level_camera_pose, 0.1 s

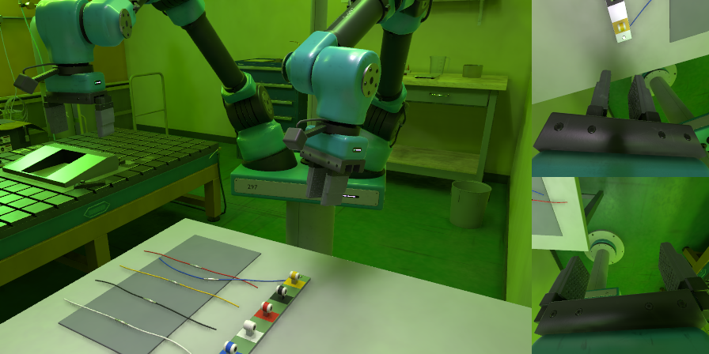R -355 179 800, 0 100 0, -97 0 26, 94. L 95 254 639, -16 99 -7, -56 -3 83, 26. Camera 1257, 0 33 94, 100 0 0
R411545450500600500403500526094 L524563410484599493444497583026

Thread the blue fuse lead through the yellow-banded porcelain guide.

L514571408480598493457497590026
